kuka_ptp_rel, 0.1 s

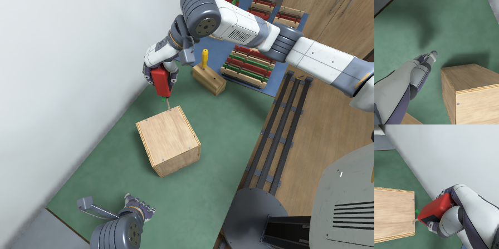R joints 77 29 -52 93 59 -89 27, 628 -101 370, 0 -1 -100, 91 40 0, 36, tips 16 22 124, 21 74 125, 4 72 126, -12 67 122, -27 69 109. L joints 53 54 -57 106 80 -72 131, 543 156 198, 10 -88 -46, -19 -47 86, 29, tips 56 -104 74, 27 -143 97, 4 -153 102, -18 -145 97, -39 -120 88. Torso joints 799. Base. Camera 376 175 773, 26 -40 -88, -87 -49 -3

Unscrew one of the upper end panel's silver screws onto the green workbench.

R: PTP_REL {A1 0.05, A2 -0.09, A3 -0.05, A4 -0.02, A5 -0.04, A6 -0.04, A7 0.06}
R: GRIP(21.1)
L: PTP_REL {A1 -0.05, A2 0.08, A3 0.03, A4 -0.01, A5 0.07, A6 0.05, A7 -0.10}
L: GRIP(30.0)
